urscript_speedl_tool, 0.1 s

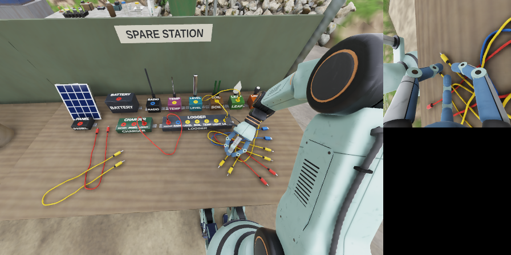R 174 535 247, -49 69 -53, 47 72 51, 20, tips 0 -18 147, 16 9 147, -15 9 147. Base. Head -3 54. Camera 581, 0 81 58, 100 0 0

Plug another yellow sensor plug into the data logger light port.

speedl(in_tool([-0.010, -0.016, 0.104, 0.00, 0.06, 0.06]), a=5)
rq_move(218)
set_thumb([0.000, 0.000, 0.000])
set_index([0.000, 0.000, 0.000])
set_middle([0.000, 0.000, 0.000])
set_base([0.000, 0.000, 0.00])
set_head([0.00, 0.00])
